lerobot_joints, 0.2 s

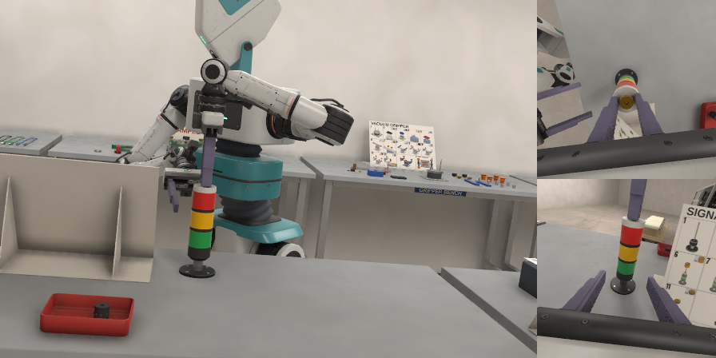R joints 32 22 -77 130 -2 -53 40, 343 152 136, 50 80 -34, 85 -53 0, 80. L joints 96 56 -75 110 -80 108 -163, 412 262 235, 0 0 -100, 63 77 0, 34. Torso joints 352. Base. Camera 1518 1425 514, -74 -65 -16, -67 74 11
{"right_j1.pos": 31.7, "right_j2.pos": 21.7, "right_j3.pos": -76.9, "right_j4.pos": 130.4, "right_j5.pos": -2.0, "right_j6.pos": -53.1, "right_j7.pos": 40.3, "right_grip.pos": 63, "left_j1.pos": 95.7, "left_j2.pos": 56.1, "left_j3.pos": -74.9, "left_j4.pos": 110.4, "left_j5.pos": -79.8, "left_j6.pos": 107.5, "left_j7.pos": -163.1, "left_grip.pos": 26, "t1.pos": 352.3, "forward.pos": 0.0, "left.pos": 0.0, "turn_left.pos": 0.0}

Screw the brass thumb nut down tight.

{"right_j1.pos": 31.7, "right_j2.pos": 21.7, "right_j3.pos": -76.9, "right_j4.pos": 130.4, "right_j5.pos": -2.0, "right_j6.pos": -53.1, "right_j7.pos": 40.3, "right_grip.pos": 63, "left_j1.pos": 96.0, "left_j2.pos": 56.1, "left_j3.pos": -75.2, "left_j4.pos": 110.3, "left_j5.pos": -79.7, "left_j6.pos": 107.4, "left_j7.pos": -147.2, "left_grip.pos": 31, "t1.pos": 352.3, "forward.pos": -0.3, "left.pos": 0.0, "turn_left.pos": 0.0}
